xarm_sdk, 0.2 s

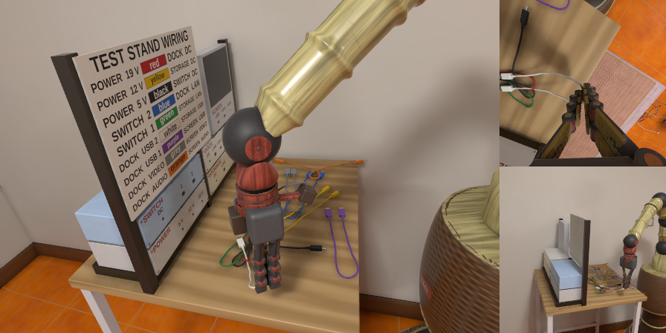R 572 180 98, 1 1 -100, -37 93 0, 3. Base. Camera 515 573 549, 14 -87 -48, -99 -10 -10
arm.set_servo_cartesian([572.3, 179.7, 98.1, 179.7, 0.6, -158.5])
arm.set_gripper_position(19)
base.move(0.0, 0.0, 0.0)

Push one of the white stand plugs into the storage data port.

arm.set_servo_cartesian([561.7, 186.3, 122.9, 179.6, 0.3, -158.5])
arm.set_gripper_position(1)
base.move(0.3, 0.0, 0.0)
